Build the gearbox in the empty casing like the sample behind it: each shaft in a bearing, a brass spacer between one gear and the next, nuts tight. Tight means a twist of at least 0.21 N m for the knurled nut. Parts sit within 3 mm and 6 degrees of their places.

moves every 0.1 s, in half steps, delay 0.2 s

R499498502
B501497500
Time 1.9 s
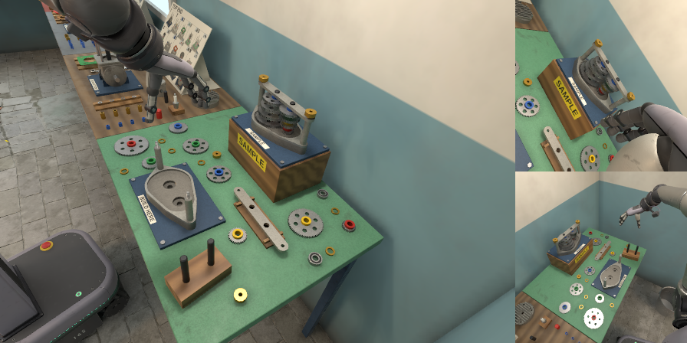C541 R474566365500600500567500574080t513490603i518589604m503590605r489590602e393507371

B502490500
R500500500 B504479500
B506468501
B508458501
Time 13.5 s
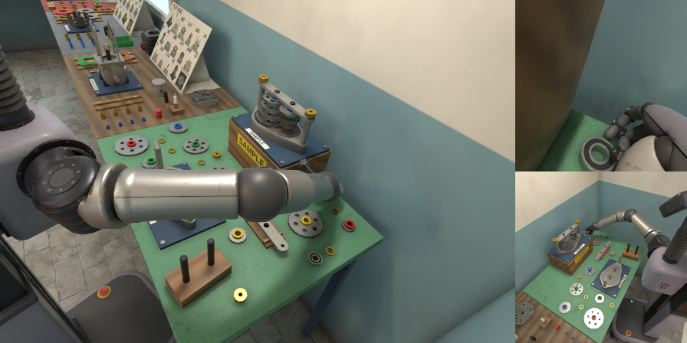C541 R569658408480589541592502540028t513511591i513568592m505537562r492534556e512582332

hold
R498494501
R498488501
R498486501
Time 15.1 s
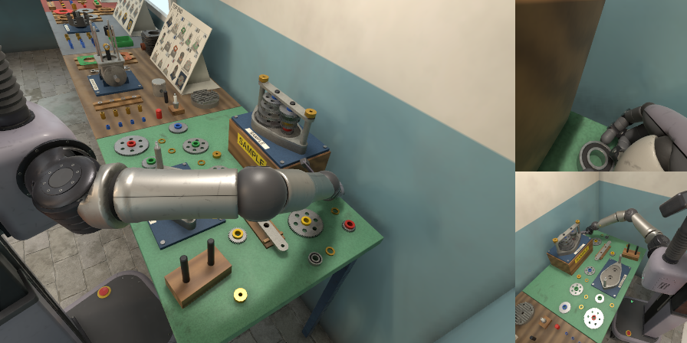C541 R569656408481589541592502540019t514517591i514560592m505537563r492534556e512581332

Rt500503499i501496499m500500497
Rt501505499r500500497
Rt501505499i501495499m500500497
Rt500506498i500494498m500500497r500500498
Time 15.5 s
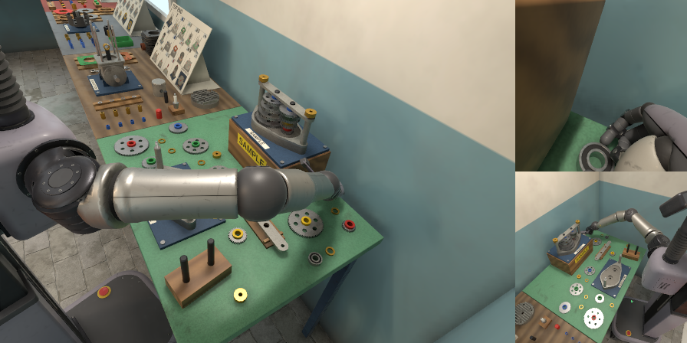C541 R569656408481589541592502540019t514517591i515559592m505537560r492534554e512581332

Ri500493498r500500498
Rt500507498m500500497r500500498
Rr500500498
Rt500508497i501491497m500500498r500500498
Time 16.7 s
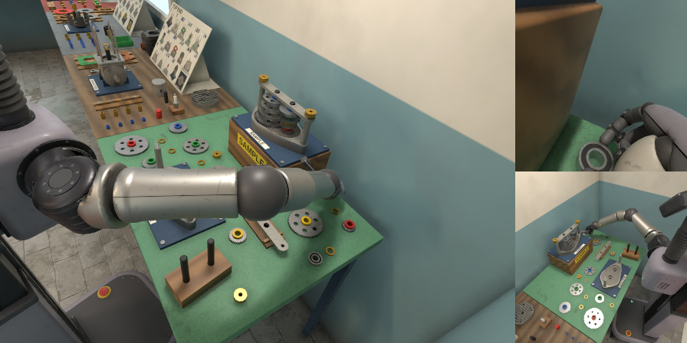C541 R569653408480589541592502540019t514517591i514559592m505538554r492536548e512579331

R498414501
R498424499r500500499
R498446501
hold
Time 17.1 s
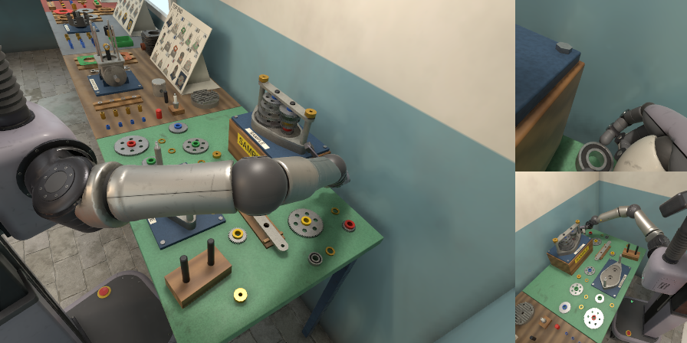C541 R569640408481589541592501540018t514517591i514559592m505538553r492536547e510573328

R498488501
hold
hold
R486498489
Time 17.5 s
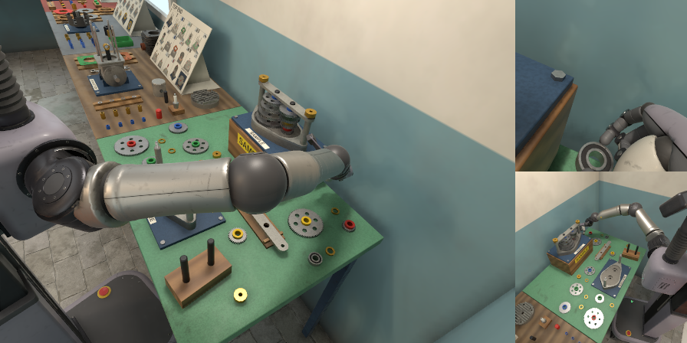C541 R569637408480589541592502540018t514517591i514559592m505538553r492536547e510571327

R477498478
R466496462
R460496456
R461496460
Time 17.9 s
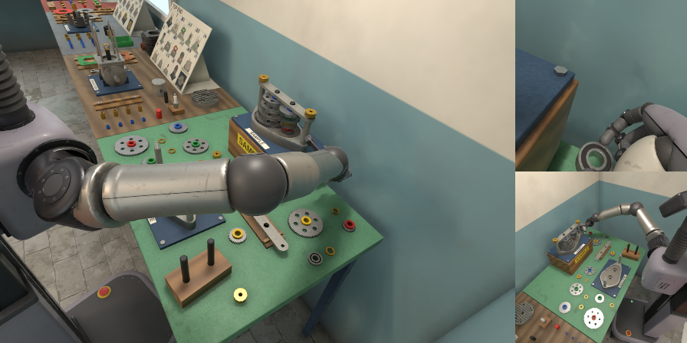C541 R567637405481589541592502540018t514517591i514559592m505538553r492536547e509569324

R466498469
R478498482
hold
hold
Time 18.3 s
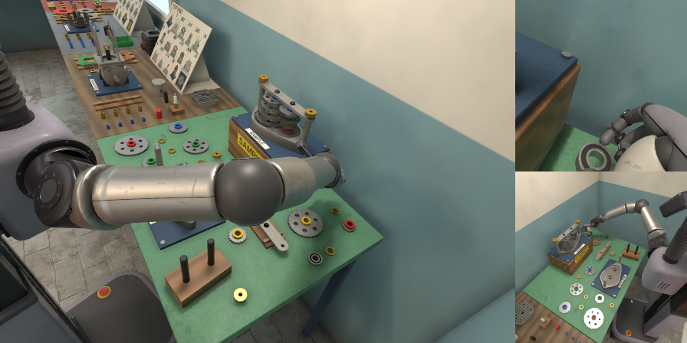C541 R561636399481589541592501540018t514517591i514559592m505538553r492536547e507566317

R498500499
hold
hold
hold
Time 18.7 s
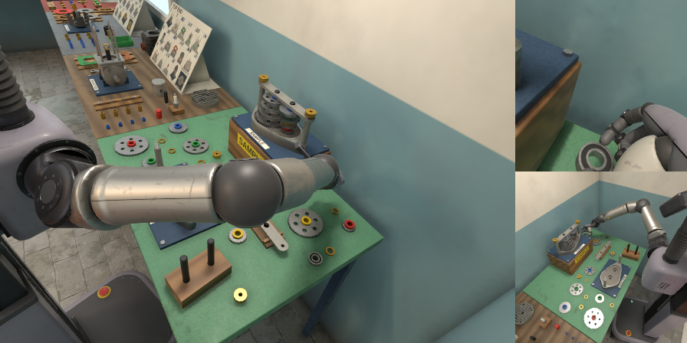C541 R561636398481589541592502540018t514517591i514559592m505538553r492536547e507566317

hold
B499500497
B498501494
B498501494
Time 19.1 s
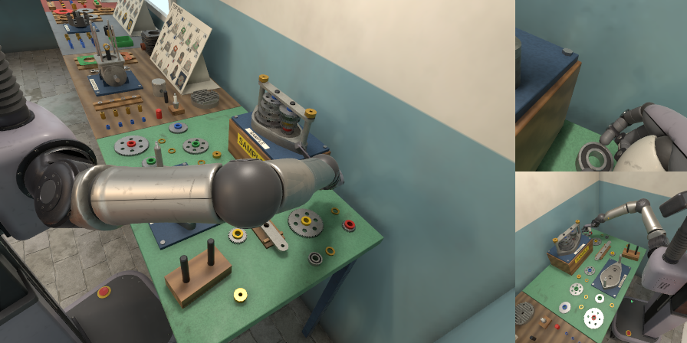C541 R561637398481589541592502540018t514517591i514559592m505538553r492536547e506566316

hold
hold
hold
hold
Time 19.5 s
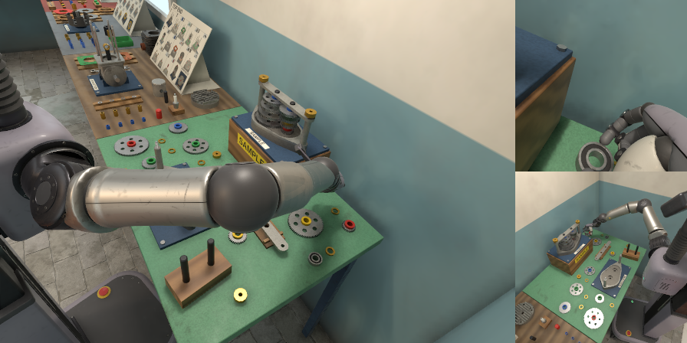C541 R561636396481589541592502539018t514517591i514559592m505538553r492536547e506566315

hold
hold
hold
hold
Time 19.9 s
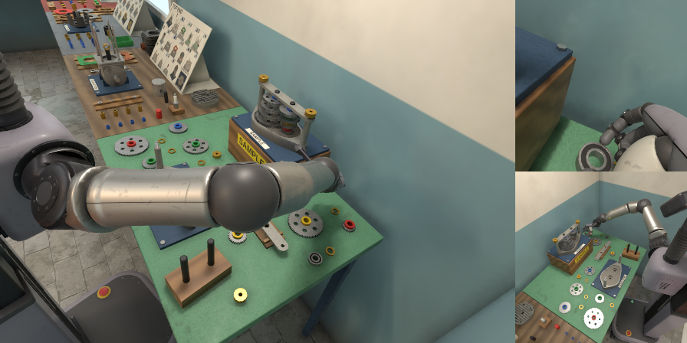C541 R561637396481589541592502539018t514517591i514559592m505538553r492536547e506566315

hold
hold
hold
hold
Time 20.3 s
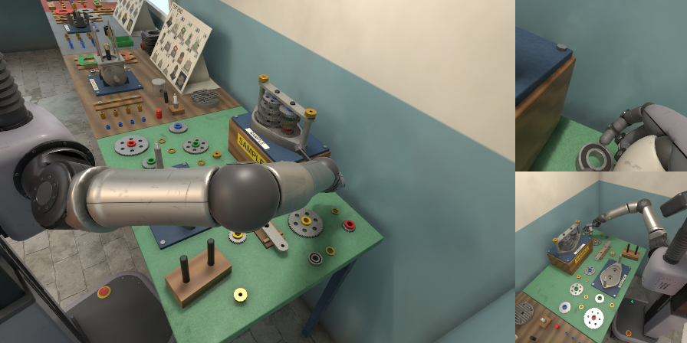C541 R561637396481589541592502539018t514517591i514559592m505538553r492536547e506566315

hold
hold
hold
hold
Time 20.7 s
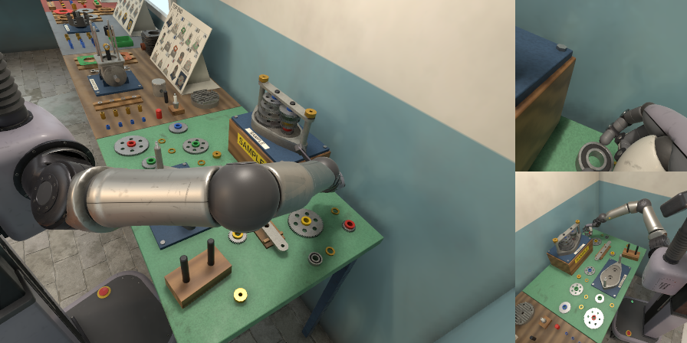C541 R561637396481589541592502539018t514517591i514559592m505538553r492536547e506566315

hold
hold
hold
hold
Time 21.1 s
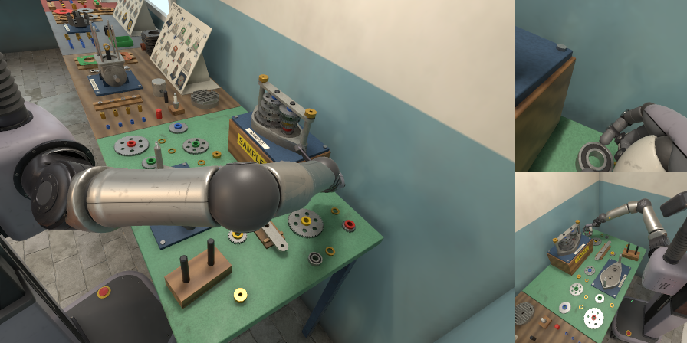C541 R561637396481589541592502539018t514517591i514559592m505538553r492536547e506566315

R498474501500504500500
R496446501500508500500
R490410503500514500500
R480386504499520498500e457416504
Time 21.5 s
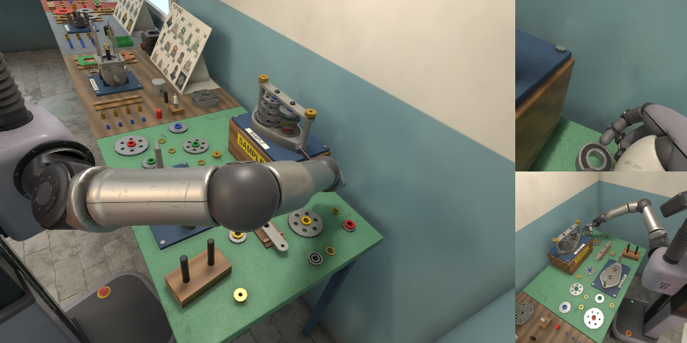C541 R561633396482589542593502537018t514517591i514559592m505538553r492536547e505564315

R455382509499526498500
R427392516499532498500i501491496
R400426522498534501500t500509497i501490496
R384458524498534501500t500511496i502488495
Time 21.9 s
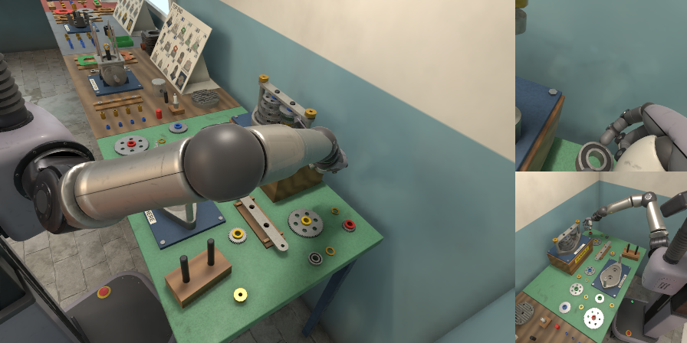C541 R555615397488589544597501524018t514517591i514559592m505538553r492536547e495547318

R384488524498532501500t501513495i503487494e352390640
R392504522500530500500t501514494i503485493e357422641
R398514520500530500500t501515494
R390518523501530502500t500511496i501488495
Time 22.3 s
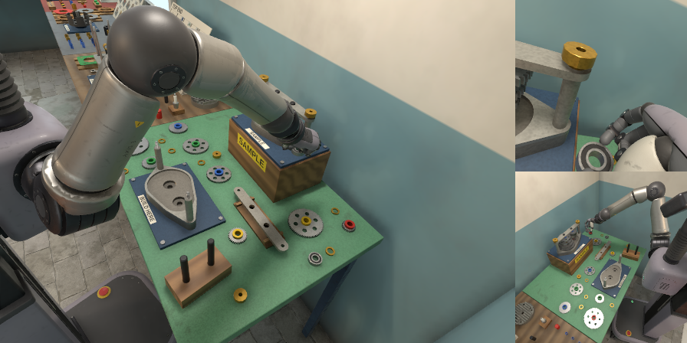C541 R537610401497589545600501506018t514517591i515559592m505538553r492536547e472527338

R378522526501534502500t500506498i500492497
R369526529500534500500
R367536531499534498500
R381554527500530500500t501508497i502491496
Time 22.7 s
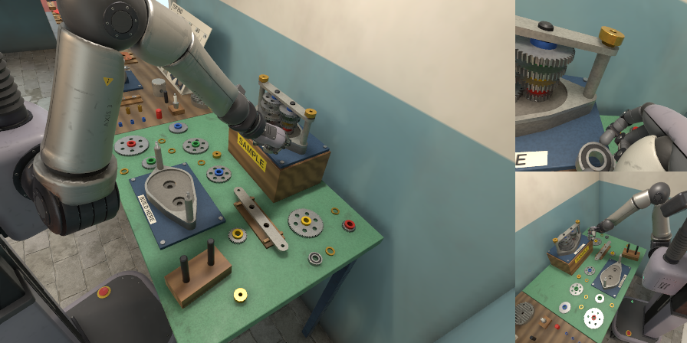C541 R518614406505589545599501487018t514517591i514559592m505538553r492536547e458523347

R400570522500526500500t501510496i502489495e480520566
R433574514498520501500t501508497i502490496e519526555
R461564510500512500500t500506498i501492497e542528542
R485540505501506502500e537520525
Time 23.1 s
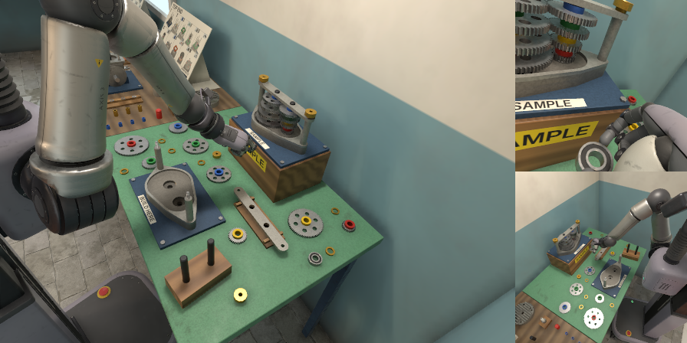C541 R500624409513589543596500471018t514517591i514559592m505538553r492536547e452526358

Re522510510
hold
R498500501500500500500
hold
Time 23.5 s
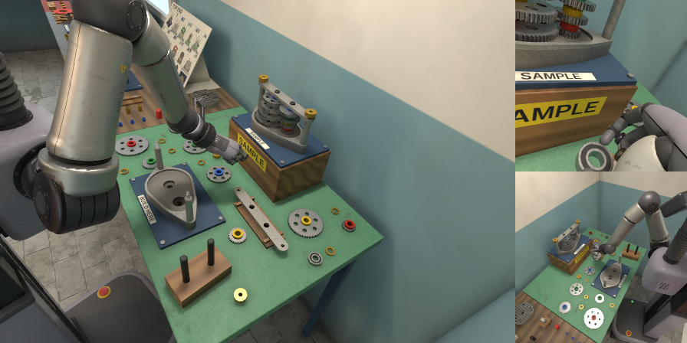C541 R499629410513589543595501468018t514517591i514559592m505538553r492536547e457528361

hold
R502498499
R505498496 B500503500
R510498493 B499506500
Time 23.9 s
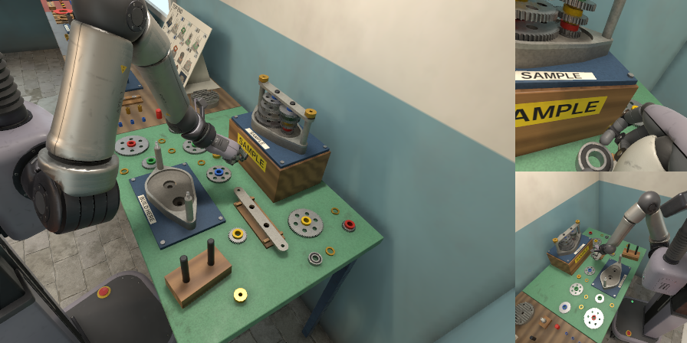C541 R499629410513589543595501468018t514517591i514559592m505538553r492536547e457528361

R514498492 B498509500
R517498489 B498511500
R523498485 B497513500
R526500482 B497514500
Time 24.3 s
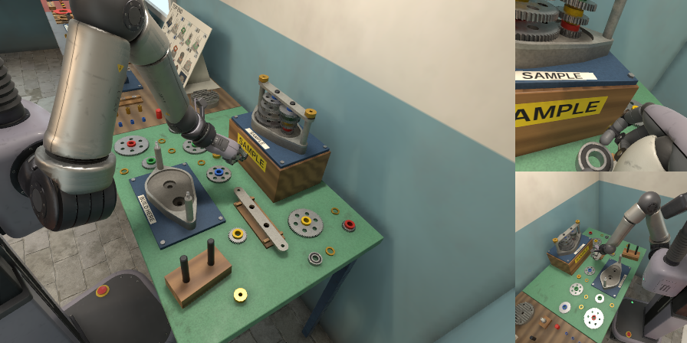C541 R498629410513589543595501469018t514517591i514559592m505538553r492536547e455528362

R530498481 B497514500
R530498481 B497514500
R530500483 B497514500
R526500484 B498513500
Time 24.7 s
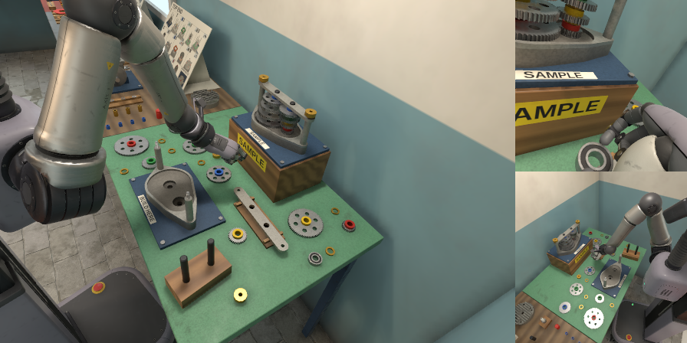C541 R498629410513589543595501468018t514517591i514559592m505538553r492536547e453528362

R523498485 B498511500
R519498488 B498508500
R514498492 B499506500
hold
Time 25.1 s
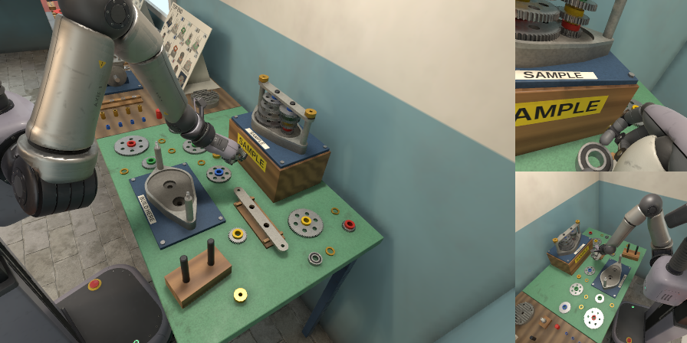C541 R498629410513590543595501469018t514517591i514559592m505538553r492536547e451528363

R502500501 B500501499
R499500504 B500500498
R496498507500498500500 B499500496
R495498510 B499501494
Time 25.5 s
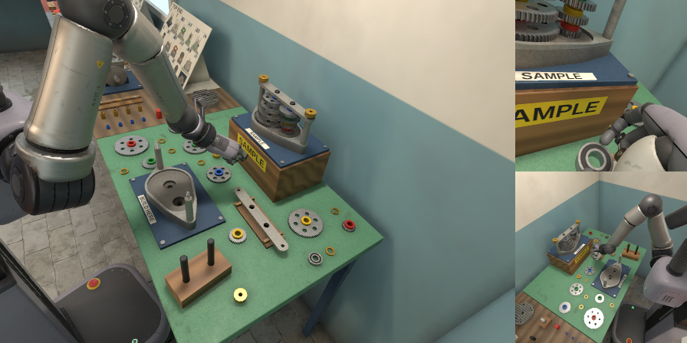C541 R499629410513589543595501468018t514517591i514559592m505538553r492536547e451528363

R494498514500496500500 B499502492
R493498519500496500500 B499502490
R494500523500494500500 B498502489
R492500523500494500500 B498502487
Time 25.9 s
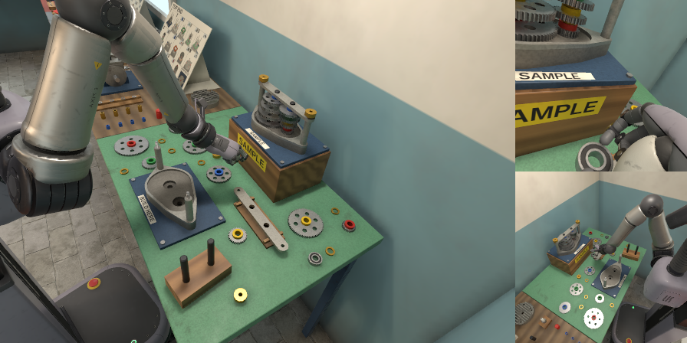C541 R499629410513589543595501468018t514517591i514559592m505538553r492536547e450528363

R492498528499492498500 B497502486
R491498532499492498500 B497503484
R491498534500490500500 B497503483
R490498536500490500500 B497503482
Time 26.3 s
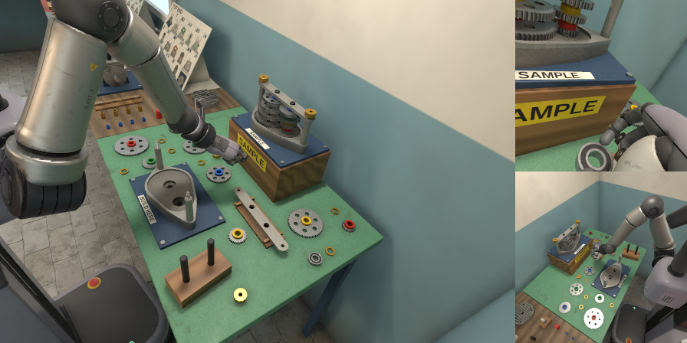C541 R499629409514590542595501468018t514517591i514559592m505538553r492536547e449529362

R491498538500490500500 B497503480
R491498538500490500500 B497504479
R490498543500490500500 B497504478
R489498545500488500500 B497504477
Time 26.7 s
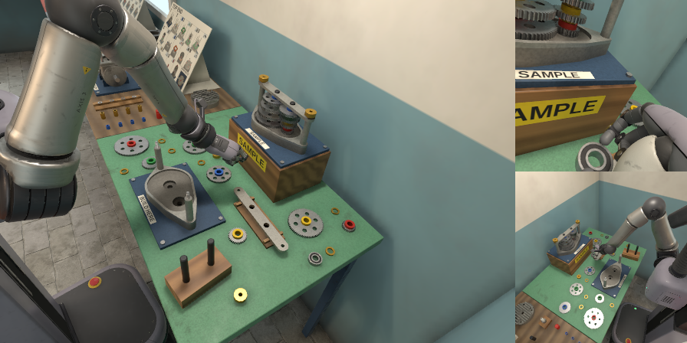C541 R499629409514590542595501468018t514517591i514559592m505538553r492536547e447530361

R487498546500488500500 B496504476
R489498545502488499500 B496505476
R487498548502486499500 B496505476
R488498550500486500500 B496504475
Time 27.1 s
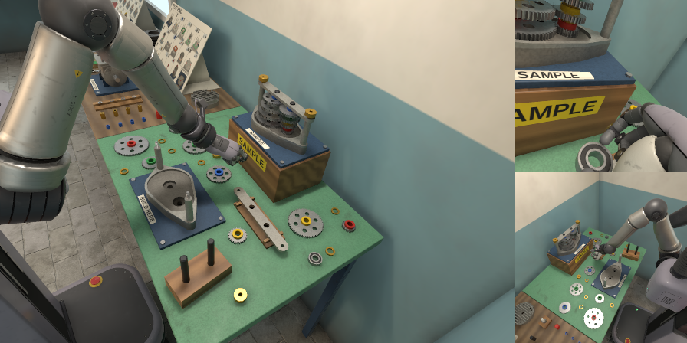C541 R499629409514590542595501468018t514517591i514559592m505538553r492536547e445531360

R488500550500486500500 B496504475
R488498550500488500500 B496504475
R486498550500488500500 B496505475
R486498550500488500500 B496505475
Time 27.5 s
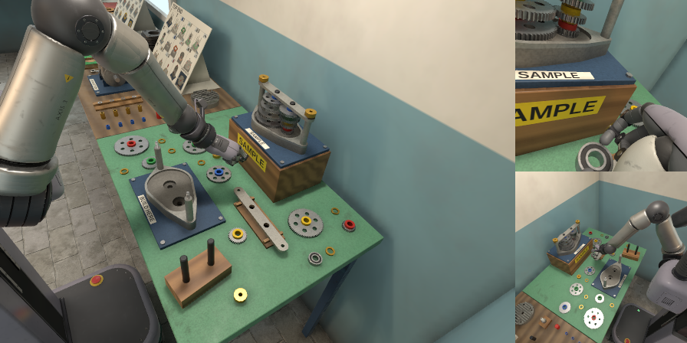C541 R499629409513590543595501468018t514517591i514559592m505538553r492536547e444533359

R487500548500486500500 B496505475
R487498548500486500500 B496504476
R489498547500488500500 B496504476
R489498545502488499500 B497504477
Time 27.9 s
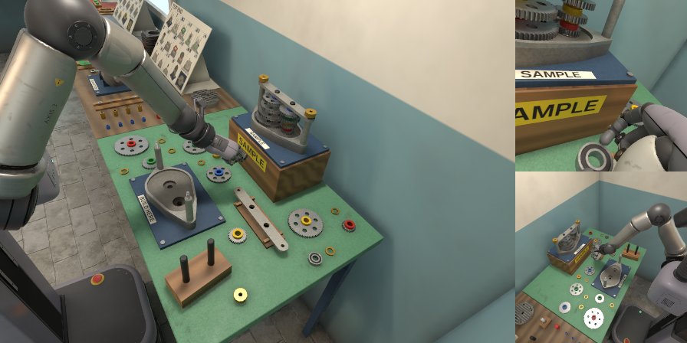C541 R498629410513590542595501469018t514517591i514559592m505538553r492536547e441535358

R489498545502488499500 B497504478
R490498543500488500500 B497504479
R491498540500490500500 B497503480
R490498536500490500500 B497503481
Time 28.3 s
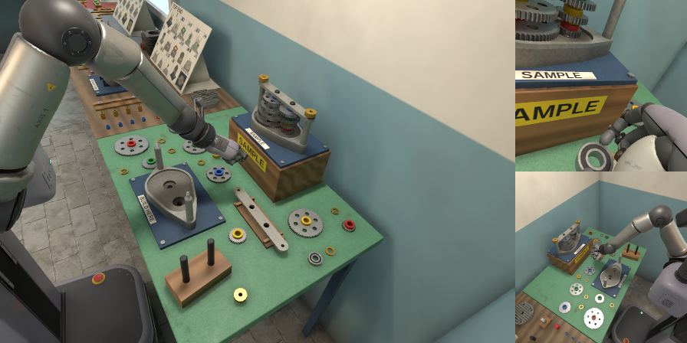C541 R498629410513589543595501469018t514517591i514559592m505538553r492536547e440536357

R491500534500492500500 B497503482
R491500532500492500500 B497503484
R491498532500492500500 B498503485
R492498528500492500500 B498503487
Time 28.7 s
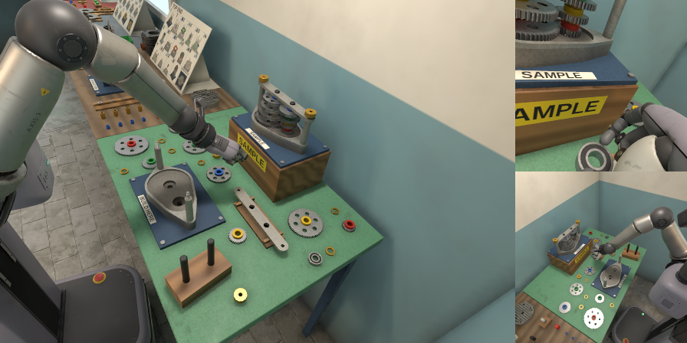C541 R498629410513590543595501469018t514517591i514559592m505538553r492536547e439538356

R494498523500494500500 B498502488
R496498520500494500500 B498501490
R494498516 B499501492
R496500514 B499501494
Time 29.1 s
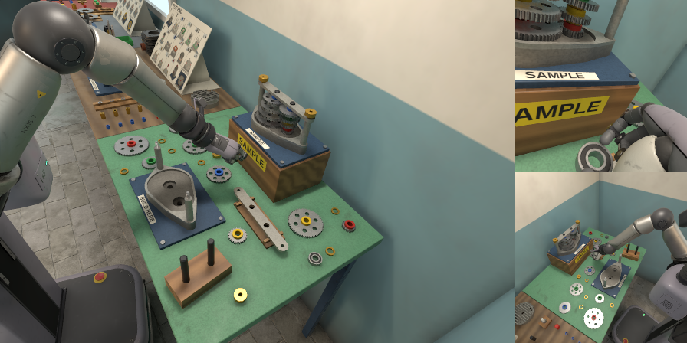C541 R498629410513590543595501469018t514517591i514559592m505538553r492536547e438538355

R497500511500498500500 B499501496
R498498507 B499501497
hold
hold
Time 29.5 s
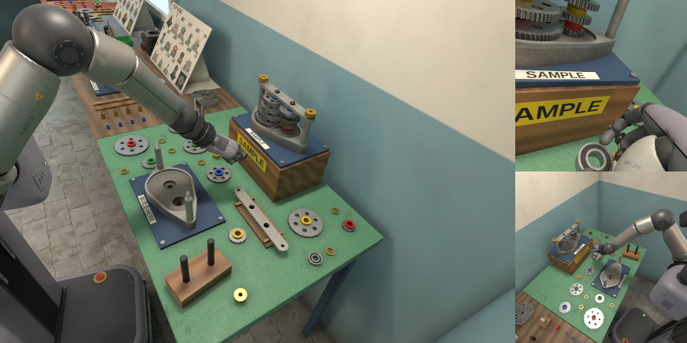C541 R498630411513590543595501469018t514517591i514559592m505538553r492536547e438539355

hold
R482506495e502496493
R459512489e502494487
R432522481e496490487
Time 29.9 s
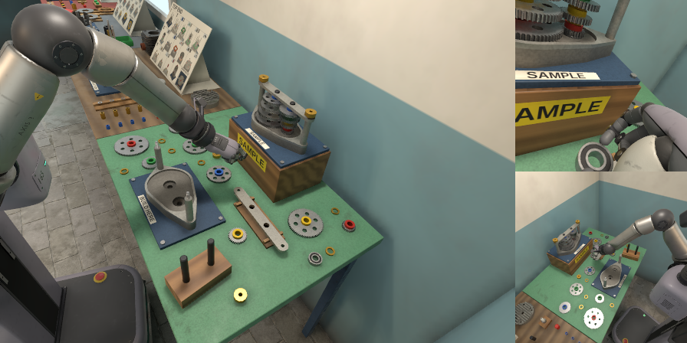C541 R498630411513590543595501469018t514517591i514559592m505538553r492536547e438539355

R411528476e502490480
R398532472e500492485
R391534470
R388536469500502500500
